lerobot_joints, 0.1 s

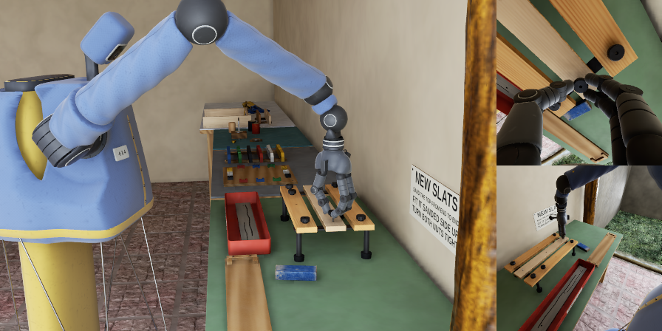R joints 127 15 -134 96 -53 32 -161, 810 -59 155, -1 1 -100, 86 -51 -1, 16, tips 0 -20 176, 15 19 177, -15 18 178. Torso joints 599. Base. Camera 925 -1608 650, -22 95 -23, 97 22 -3
{"j1.pos": 127.1, "j2.pos": 14.7, "j3.pos": -133.5, "j4.pos": 96.4, "j5.pos": -53.4, "j6.pos": 32.1, "j7.pos": -160.9, "grip.pos": 11, "thumb_x.pos": 0.0, "thumb_y.pos": -20.1, "thumb_z.pos": 175.5, "index_x.pos": 15.2, "index_y.pos": 18.7, "index_z.pos": 177.4, "middle_x.pos": -15.2, "middle_y.pos": 18.4, "middle_z.pos": 177.5, "t1.pos": 598.8, "forward.pos": 0.0, "left.pos": 0.0, "turn_left.pos": 0.0}

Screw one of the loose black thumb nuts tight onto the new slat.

{"j1.pos": 126.8, "j2.pos": 14.8, "j3.pos": -133.6, "j4.pos": 96.4, "j5.pos": -53.3, "j6.pos": 31.9, "j7.pos": -160.8, "grip.pos": 1, "thumb_x.pos": 0.0, "thumb_y.pos": -7.9, "thumb_z.pos": 170.6, "index_x.pos": 15.2, "index_y.pos": 8.8, "index_z.pos": 174.0, "middle_x.pos": -15.2, "middle_y.pos": 7.4, "middle_z.pos": 173.6, "t1.pos": 598.8, "forward.pos": 0.0, "left.pos": 0.0, "turn_left.pos": 0.0}
